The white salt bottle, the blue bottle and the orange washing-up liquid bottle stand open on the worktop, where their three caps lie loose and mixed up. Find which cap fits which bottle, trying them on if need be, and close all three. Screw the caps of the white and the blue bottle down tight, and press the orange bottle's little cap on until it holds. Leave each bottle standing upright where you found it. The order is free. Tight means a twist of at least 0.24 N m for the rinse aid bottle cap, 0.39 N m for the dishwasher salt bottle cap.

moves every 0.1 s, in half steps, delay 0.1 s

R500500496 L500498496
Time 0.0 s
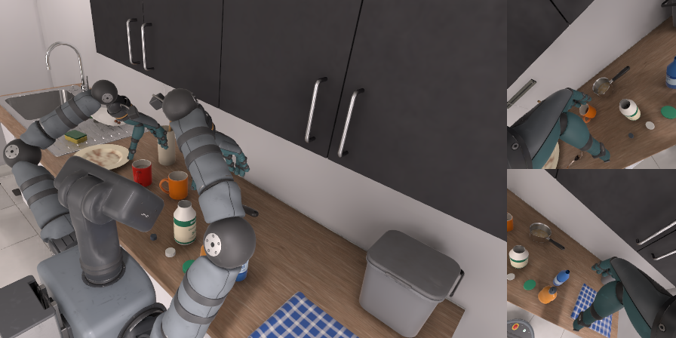C530 R488607421500600500568500573096t515488623i521606624m504606625r487607622l472604602e500594353 L432629485500600500432500427096t515512623i521394624m504394625r487393622l472396602e365617443

hold
Li501500500r500511501l500502501
Li502500500m501500500r500542494l502524507
Lm502500500r502564467l506554496
Li502500500r503552448l507561468
Lr502524456l504538454
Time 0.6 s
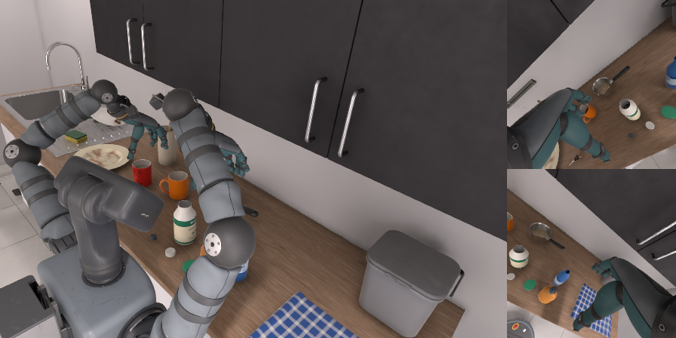C530 R488607421500600500568500573096t515488623i521606624m504606625r487607622l472604602e500594353 L432629485500600500432500427096t515512623i523395624m505394625r488449603l476437606e365617443

Ll502512463
Lr500500495l500500483
Li500502501r500499495l501500494
L499510494496492500500t500494501i500509501m500506500
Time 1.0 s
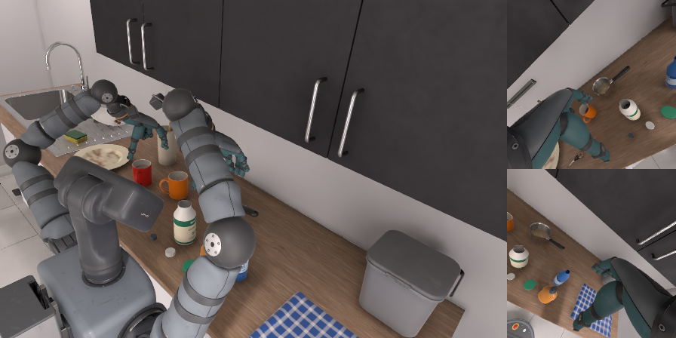C530 R488607421500600500568500573096t515488623i521606624m504606625r487607622l472604602e500594353 L432629485500600500432500427096t515512623i524395624m506394625r490461570l478461561e365617443

L499528490492480499500t500489501i500514501m500512500
L488546485486468498500t500489501i500512500m500512500
L472562479481456496500t500487500i500510499m500512500
L459570476481450496500t500487500i500511500m500512500
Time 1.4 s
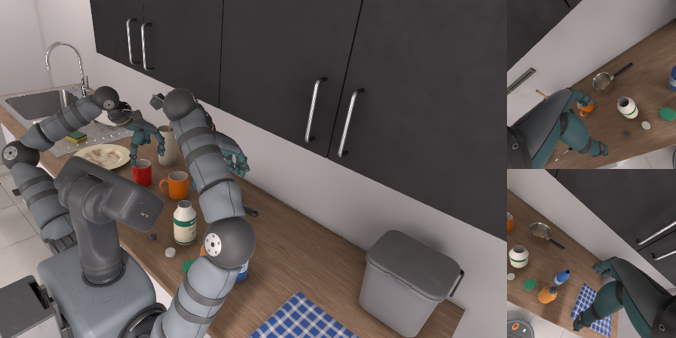C530 R488607421500600500568500573096t515488623i521606624m504606625r487607622l472604602e500594353 L430637483502600491447494415079t515501624i524409625m506406625r490460566l479461559e361622442

L453570473483452496500t500487500i500510500m500512500
L457564475487458495500t500494500i500506500m500505500
L467554477492466497500t500496500i500503500m501505500e479560508
L478544480494472499500t500498500m500502500e483536496
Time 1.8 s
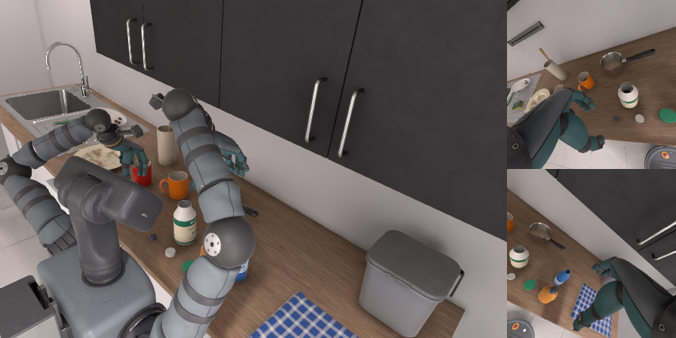C530 R488607421500600500568500573096t515488623i521606624m504606625r487607622l472604602e500594353 L421652478511598482478485404055t515488624i524420625m506417625r490460566l479461559e354636444

L486538481496478498500t500490499i499505500m500506499r500500498l500499498e482516482
L492542481498478500500t500499500i500501500m500501500r500500499l500499500e480494468
L496550480498474500500t500493499i500504499m500505499r500500499l500500499e484486468
L508562479498468500500t500503500i500498500m500499500r500500501l500500501e495492487
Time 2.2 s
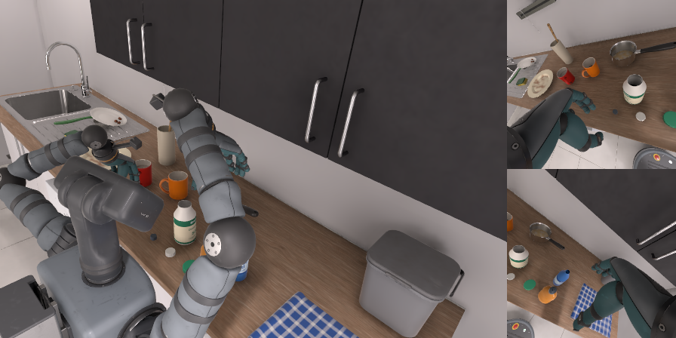C530 R488607421500600500568500573096t515488623i521606624m504606625r487607622l472604602e500594353 L418662474516597482497483402046t515483624i523423625m506421625r490460565l479460559e350637438

L526574477500466500500i500498500e514496517
L534566480502470502500e524494536
L531544487502480502500
L523526491502488502500
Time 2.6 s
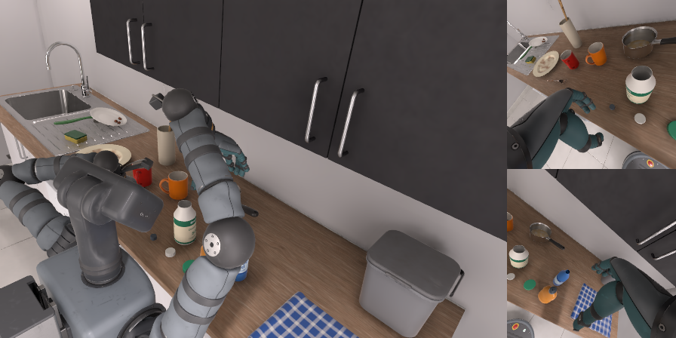C530 R488607421500600500568500573096t515488623i521606624m504606625r487607622l472604602e500594353 L424677471518597487519483403049t515485624i523421625m506421625r490460566l478461559e354635444

L517518494502492502500
L515514494502494502500
L515512494502494502500
L515512494500494500500
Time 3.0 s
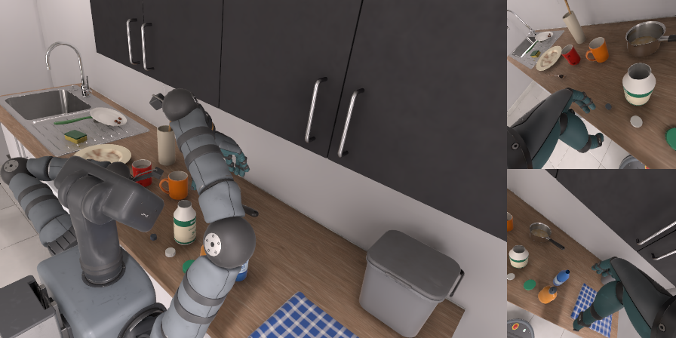C530 R488607421500600500568500573096t515488623i521606624m504606625r487607622l472604602e500594353 L427681470517598489526485405049t515485624i523421625m506421625r490460566l478461559e359630447

L513512495500496500500
L513512495502496502500e521484512
L515512494502496502500e526484515
L524520495502492502500
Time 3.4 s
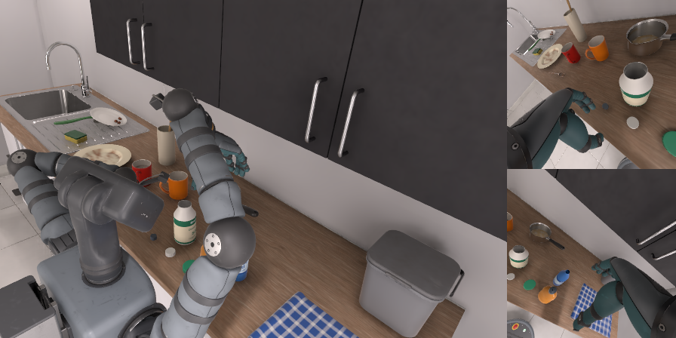C530 R488607421500600500568500573096t515488623i521606624m504606625r487607622l472604602e500594353 L431684469517598491529486405049t515485624i523421625m506421625r490460566l478461559e364626449

L540532494503486506500
L553544492505484510500
L559552491505484511500e637460537
L553552492505484511500e626498545
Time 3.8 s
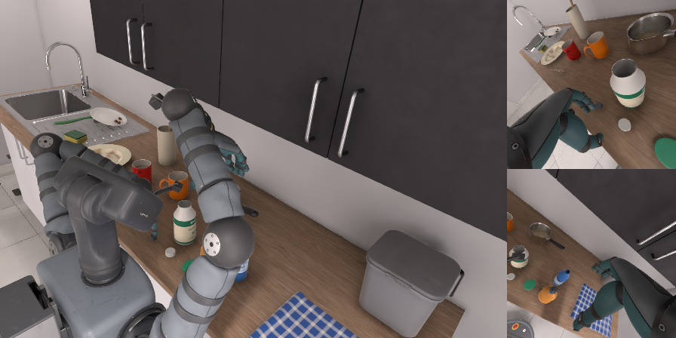C530 R488607421500600500568500573096t515488623i521606624m504606625r487607622l472604602e500594353 L440692469512599495539491409049t515485624i523421625m506421625r490460566l478461559e389613455

L542546495505486511500e607516537
L528540495505488511500e586524529
L517534494503490510500e563530523
L508522495503494508500e538526516
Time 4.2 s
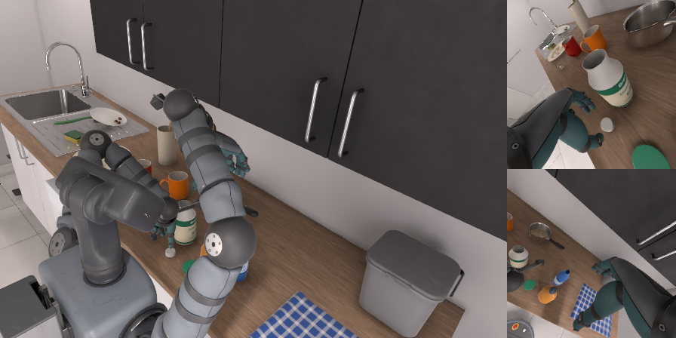C530 R488607421500600500568500573096t515488623i521606624m504606625r487607622l472604602e500594353 L449703468502600499549498413049t515485624i523421625m506421625r490460566l478461559e409618462

L502508498
L500500498
hold
hold
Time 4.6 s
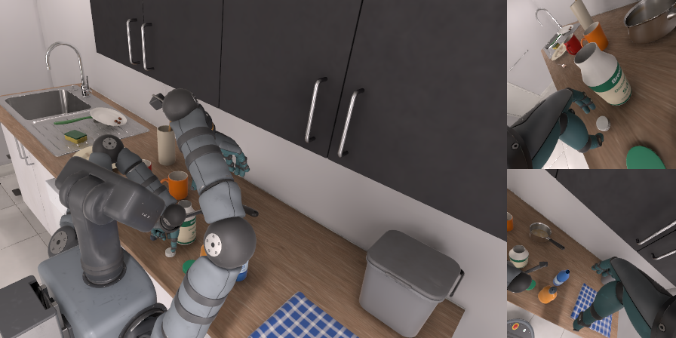C530 R488607421500600500568500573096t515488623i521606624m504606625r487607622l472604602e500594353 L449705468500600500551500414049t515485624i523421625m506421625r490460566l478461559e410619463

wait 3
L500498496
hold
hold
L500516498e505520513
L500534500e509540523
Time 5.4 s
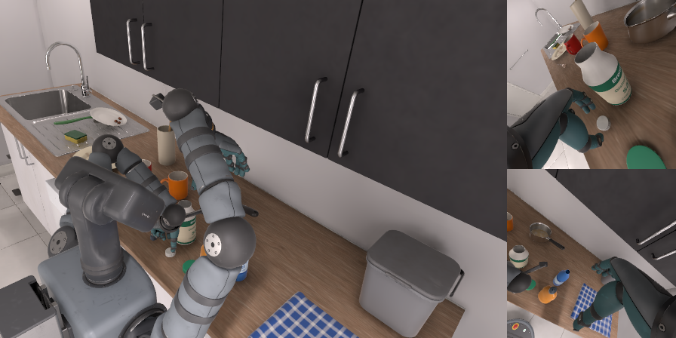C530 R488607421500600500568500573096t515488623i521606624m504606625r487607622l472604602e500594353 L449705468500600500551500414049t515485624i523421625m506421625r490460566l478461559e411621464

L498540500e507546525
L498534500e504542522
L500526498e505528513
L500518498
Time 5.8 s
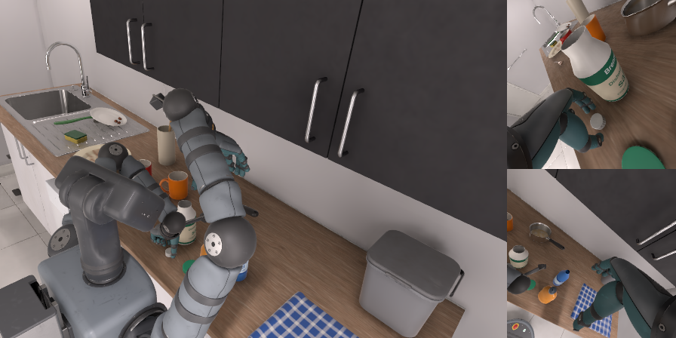C530 R488607421500600500568500573096t515488623i521606624m504606625r487607622l472604602e500594353 L449713469500600500551500414049t515485624i523421625m506421625r490460566l478461559e412629468

L500510498500500500500
hold
hold
Lt500501501m500500501
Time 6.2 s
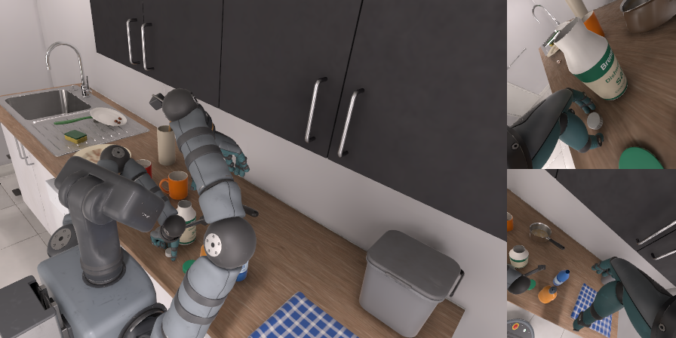C530 R488607421500600500568500573096t515488623i521606624m504606625r487607622l472604602e500594353 L449715469500600500551500414049t515485624i523421625m506421625r490460566l478461559e412630468

Rt500502501i500498501m500497500r500497500l500498501 Lt500497501i500502501m500502501
Rt500505501i500495501m500495500r500495500l500497502 Lt500495500i500505500m500504500
Rt500504501m500495500r500495500 Lt500495500m500505500
Rt500504501i500497501m500499500r500496500l500498501 L500504496t500495500i500506500m500505500
Rt500507501i500497500m500499500l500498501 Lt501495500i500505500m500505500
Rt500502500i500498500m500498500l500499500 Lt501495500i500505500m500505500
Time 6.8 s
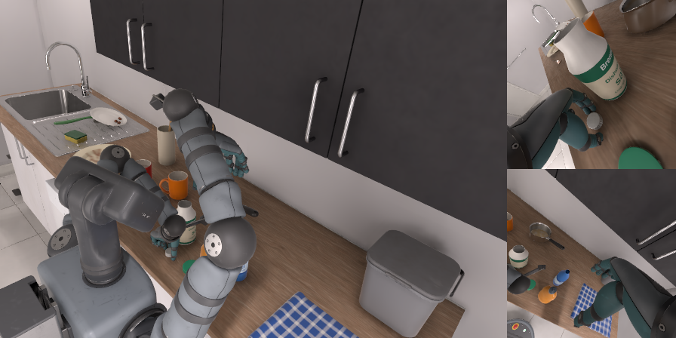C530 R488607421500600500568500573093t515493624i521601626m504602625r488601622l472601604e500594353 L449715469500600500551500414043t514483625i523427625m506424625r490460566l478461559e412630468

Rt500503501i500499500m500498500l500499501 Lt501494500i500505500m500505500
Rt500498500m500498500 Li500505500m500506500
Lt501494500i500505500
Lt500494500i500505500m500506500
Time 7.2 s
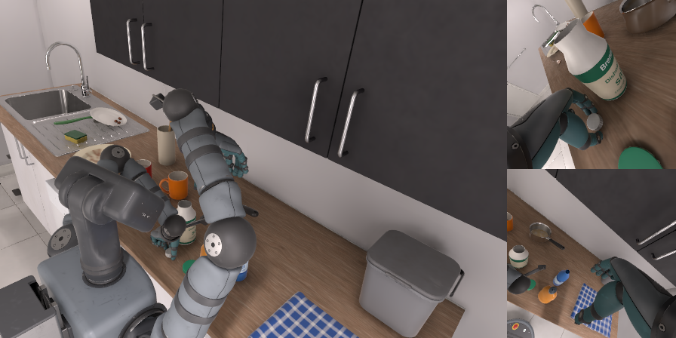C530 R488607421500600500568500573089t515496625i521599626m504600625r488600622l472600605e500594353 L449714469500600500551500414035t515481625i523433625m507427626r490460566l478461559e412630468

Rt500499499 Lt500493500i500505500m500506500
Lt500497500i500501500m500507500
Lm499507499
Lt501498499m499507499
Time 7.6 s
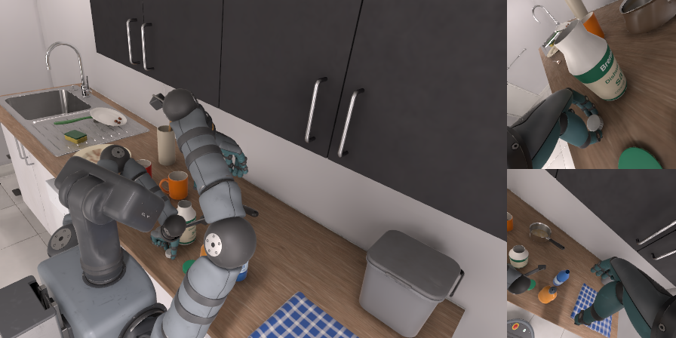C530 R488607421500600500568500573089t515495624i521599626m504599625r488600622l472599605e500594353 L449714469500600501551500414031t514479625i524436626m507430626r490460566l478461559e412630468

Lm499508499
hold
hold
Lm500507499
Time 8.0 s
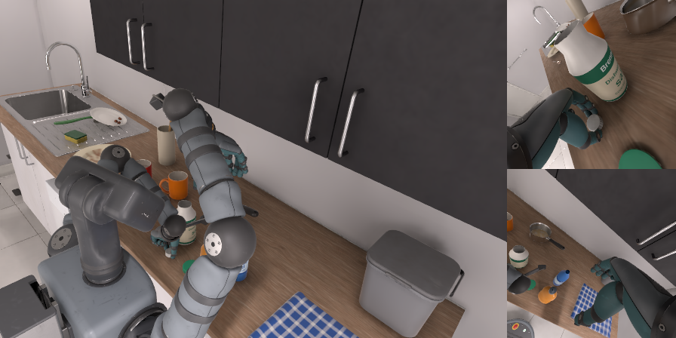C530 R488607421500600500568500573090t515495624i521599626m504599625r488600622l472599605e500594353 L449714469500600501551501414030t515478625i524435626m507432626r490460566l478461559e412630468

Lm500508499
hold
Lm499508499
Lt500494499i500504499m499505498
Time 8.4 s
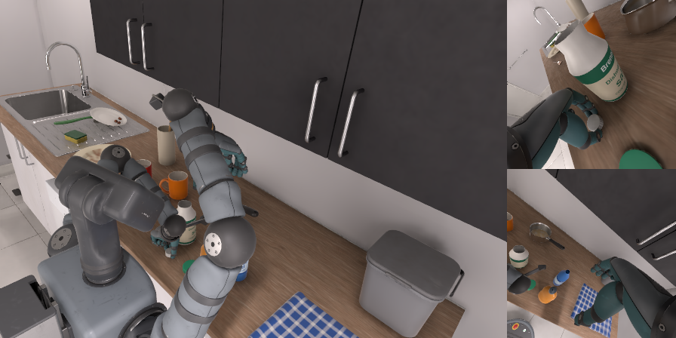C530 R488607421500600500568500573090t515495624i521599626m504599625r488600622l472599605e500594353 L449714469500600501551501414029t515479625i524435626m507433627r490460566l478461559e412630468

Lt501487497i499507498m499508496r500500497l501500498
Lt501480495i499510497m499512495
R502500496502500502500 L499502492i498511497r500500497l501500497
R508510499509500509500 L497490494r500500497
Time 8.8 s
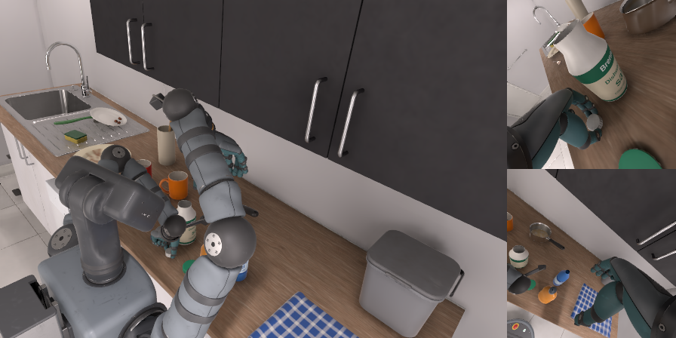C530 R488607421500600500568500573090t515495624i521599626m504599625r488600622l472599605e500594352 L449715469500600501551501414026t515476624i524436626m507435625r490460564l479460557e412630468

R519524506516498520500 L497472494498498500500r500500497l500500498
R536538514524494532500 L497446492502488498500t501487498i499507498m499507498r500500497l500500498
R551548523529492541500 L493424489503478494500t501486497r500500497l500499498
R559558526533488545500 L476410486505478493500t501485497m500507497l500499498
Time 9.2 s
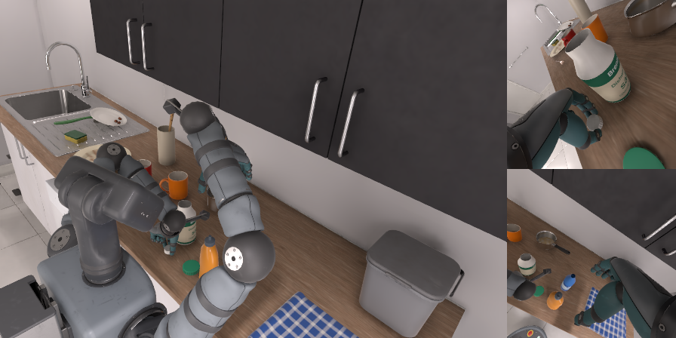C530 R493613424481597514565502576090t515495624i521599626m504599625r488600622l472599605e516603346 L448706468501600501556500417026t515477624i524437626m506435626r490460560l479460555e408624466

R559566526533486547500 L460404486506482495500t502483496i499508498m500508497r500499497l500499498e433468479
R554576518531484549500 L445410494506492495500t502481495i499509497m500509496l500499498e413484479
R547586509531484547500 L432418507506504495500t502480495l500499498e394486465
R538594498529488545500 L428430520504510496500r500499499e384494454
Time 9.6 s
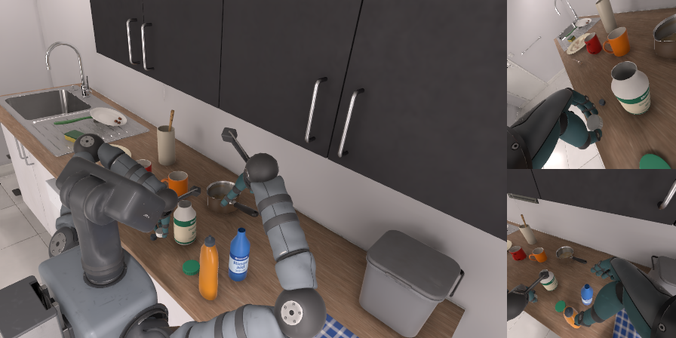C530 R505629431445578531555506583090t515495624i521599626m504599625r488600622l472599605e535626336 L439686467506600506564500423026t515477624i524437625m506435626r490459557l478459552e388618459

R529596487525492542500 L428444526504514498500i498509497e389516456
R524600483524498538500 L441460527504516500500e410534468
R522602483522504536500 L452474525502516500500r499499499e433542477
R521598488522512534500 L462482524500514502500e450542485
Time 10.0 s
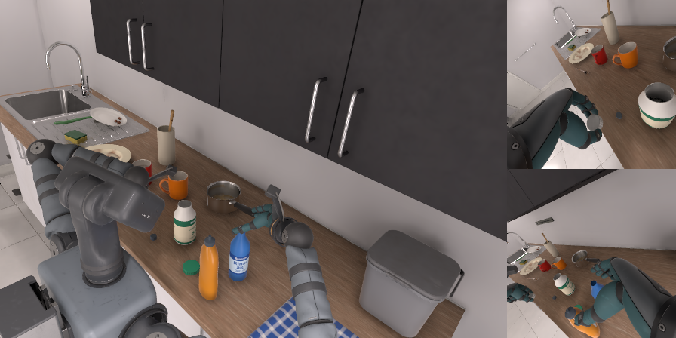C530 R510650428423550540549505587090t515495624i521599626m504599625r488600622l472599605e538648322 L425674472510599507555500416026t515477624i524437625m506436625r490458557l478458551e366626451

R519594494521518530500 L468486522502512500500e463542490
R520588502521528526500 L474488517502510500500e473538495
R521580510520538522500 L479490514502508500500e482536500
R519566512520542516500 L480494516502508500500t501483496i499508498m500507498r500499499e488540501
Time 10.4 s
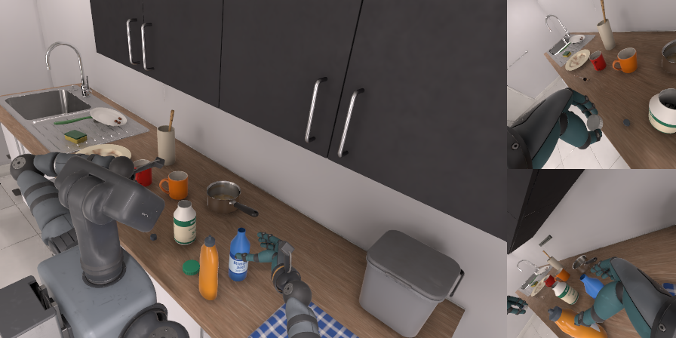C530 R515669429424524560563504578090t515495624i521599626m504599625r488600622l472599605e535658314 L419671477511599506547500412026t515477624i524437625m506436625r489458556l478458551e359636450

R517548512517542512500 L482494516500508500500t501486497i499507498m500506498e489544505
R515534512515542508500e511508525 L483494514500510500500e492538503
R513530513513544505500 L485496512502510502500e492532501
R509526507510540503500 L485494512502510500500e491520493
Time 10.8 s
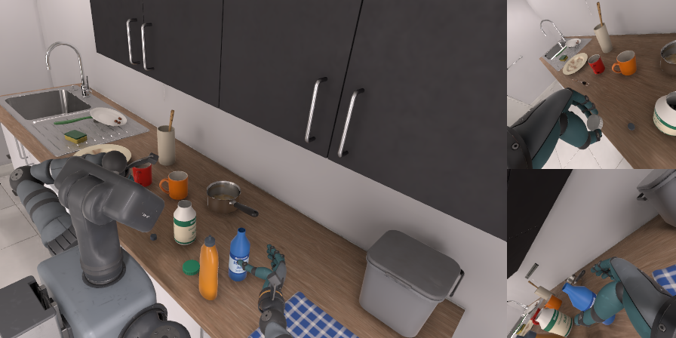C530 R520679433446509584584501554090t515495624i521599626m504599625r488600622l472599605e537660319 L416670481511599506540501408026t515477624i524437625m507435626r490457556l478458551e357645451

R506516503508534501500 L488494515500512500500e482504482
R504510502506526501500 L489494527500522500500e472482461
R502508500504518502500 L494494537500536500500
R500504498504510500500 L523494530502546500500t502485497
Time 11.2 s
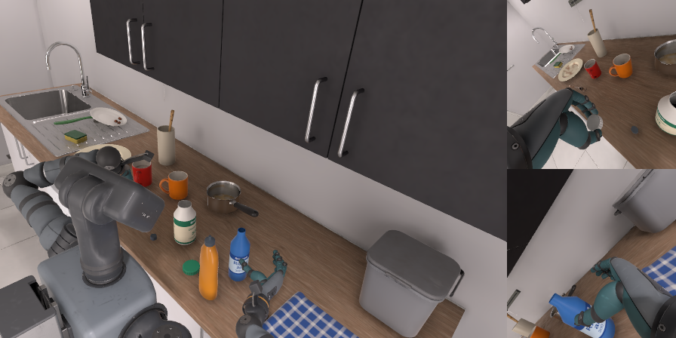C530 R522683435467504594594500533090t515495624i521599626m504599625r488600622l472599605e539664326 L414669486512599503527500404026t515477624i524437625m507435626r490457556l478458551e352643444

L556498518502548502500t502483496i498509497m500508497
L565500505500536502500t501485497i498508498m500507498
L558500494500524500500t501486497i499507498m500506498e565578575
L549498487500516500500i499507498e569564565
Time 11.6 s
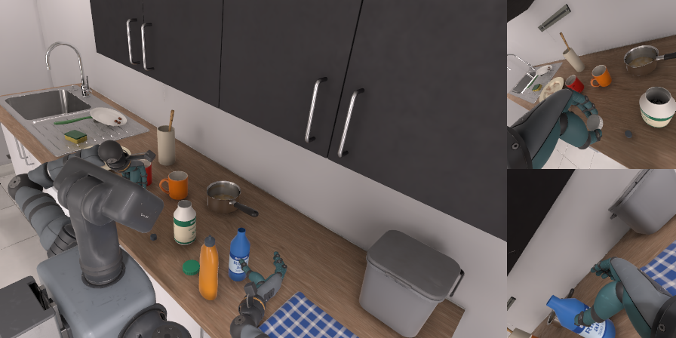C530 R522683435469503595595500531090t515495624i521599626m504599625r488600622l472599605e539664327 L425669490511599500496500400026t515477624i524436626m507435626r490457556l478458551e361655457

L546496481502512500500e570540551
L552496478502512502500e563518541
L556498478500512502500e558500534
L560496475500512502500e551486529
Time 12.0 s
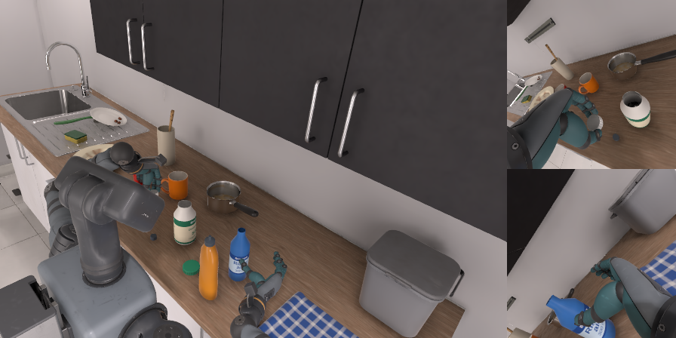C530 R521683435469503595595500531090t515495624i521599626m504599625r488600622l472599605e539664326 L436668486510599499485501401026t515477624i524436626m507435626r490457556l478458551e375660466

R500498498 L561496473500512500500e551480525
Re500500502 L565494471500512500500e555476522
L571494466500512502500e560472520
L582494459500512502500e575468520
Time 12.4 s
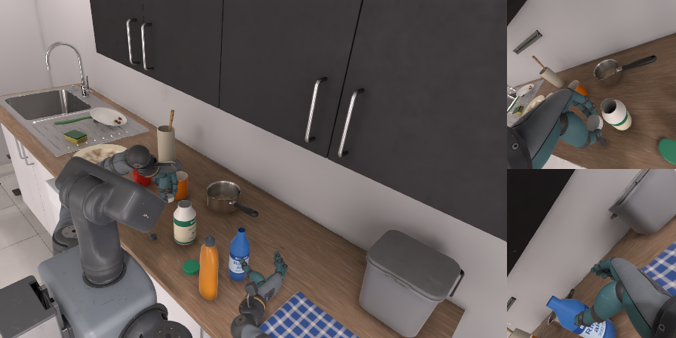C530 R522683435469502595595500531090t515495624i521599626m504599625r488600622l472599605e539664326 L451667481509600499476501403026t515477624i524436626m507435626r490457556l478458551e387654471

L592492454500510502500t502485496i498508497m499507497e588464517
L595490449500510502500t502486497e595458508
L595490447500508502500t502484496e590450498
L595490447500508502500t502482495i499509497m500508497e585440487
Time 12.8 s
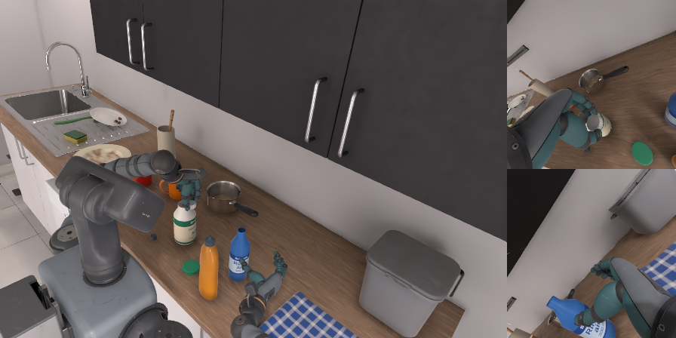C530 R522683435469502595595500531090t515495624i521599626m504599625r488600622l472599605e539664326 L471666471506600498469500405026t515477624i523437625m506435626r490457556l478458551e408644473

L593488448500506502500t502480495i499510497e582434475
L589488448500504502500e581434465
L587486448502504502500t501480495e578436455
L577486453502502502500e569442450
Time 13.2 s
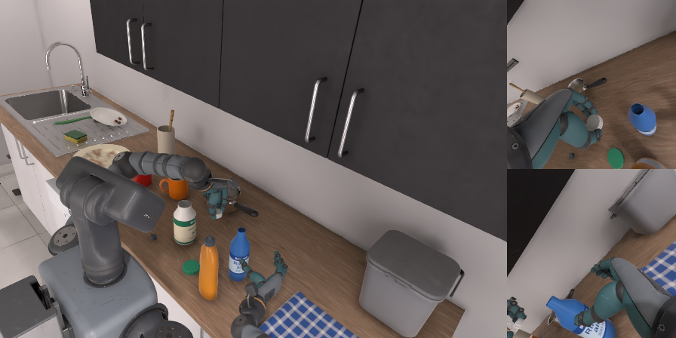C530 R522683435469502595595500531090t515495624i521599626m504599625r488600622l472599605e539664326 L492663459503600498465500406026t515477624i524437625m506435626r490457556l478458551e426629465

L564488461500498502500e563458451
L547490471500496502500e550472458
L530492479502496502500t502483496i499509498m500507498e537478466
L513494491t502486497i499507498m500506498e518486480
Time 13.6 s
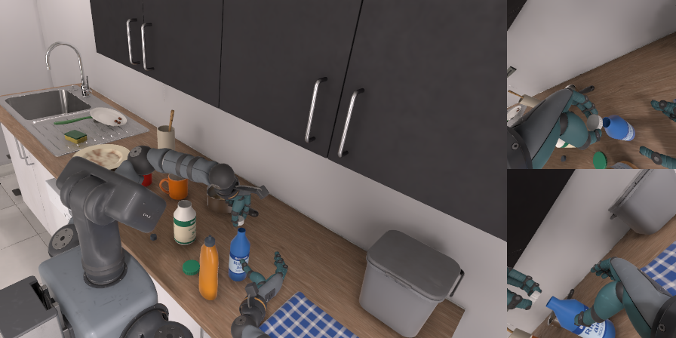C530 R522683434469502595595500531090t515495624i521599626m504599625r488600622l472599605e539664326 L506661452500600500467500406026t514477624i524437625m507435626r490457556l478458551e437621456

hold
hold
Lt501486497
hold
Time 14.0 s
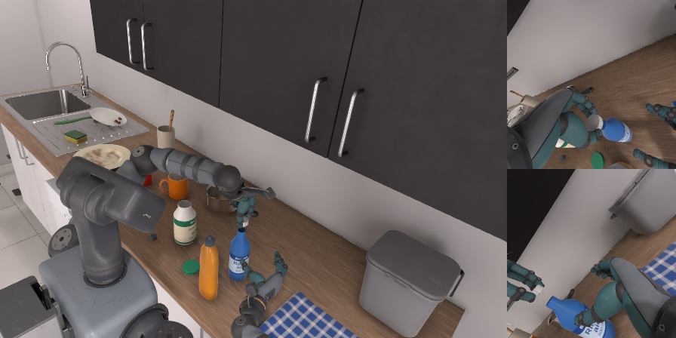C530 R522683435469502595595500531090t515495624i521599626m504599625r488600622l472599605e539664326 L507660451500600500467500406026t515477624i524436625m507435626r490457556l478458551e437620455

hold
L496500498
hold
R494498499
hold
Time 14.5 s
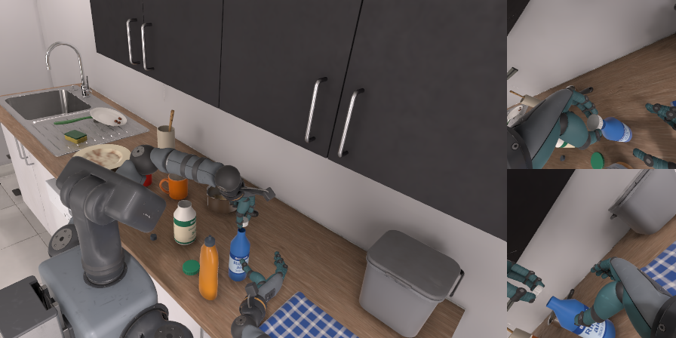C530 R522683434469502595595500531090t515495624i521599626m504599625r488600622l472599605e539664326 L507660451500600500467500406026t515477624i524436625m507435626r490457556l478458551e437620455

hold
hold
L496512502498500502500
L497526506
L497532506
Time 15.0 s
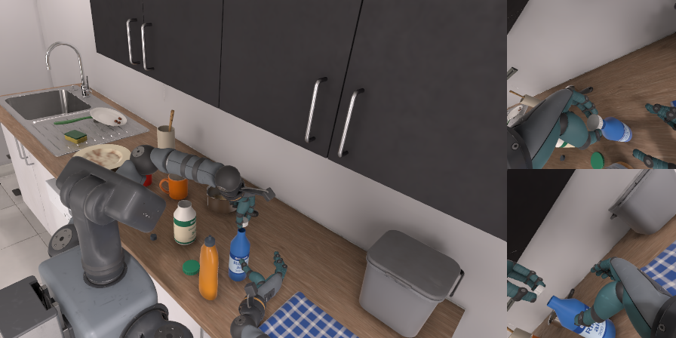C530 R522683434469502595595500531090t515495624i521599626m504599625r488600622l472599605e539664326 L507662451499600499467499406026t515477624i524436625m507435626r490457556l478458551e438622456

L494532503
L496526500
L496518498
L496510498
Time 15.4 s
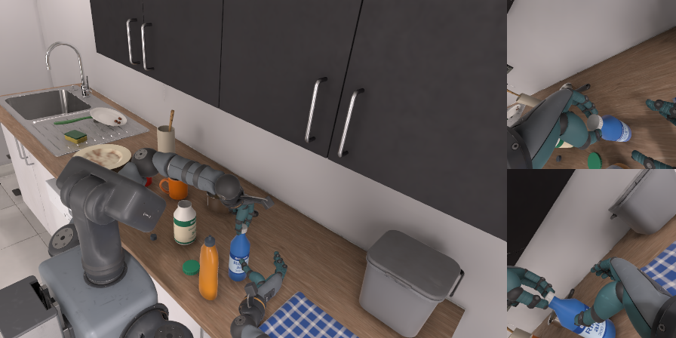C530 R522683434469502595595500531090t515495624i521599626m504599625r488600622l472599605e539664326 L507669452499600499467499406026t515477624i524436625m507435626r490457556l478458551e438624457

Lt502485497i498508498
Lt502486497
hold
L498502498t502483496i499509497m500507498
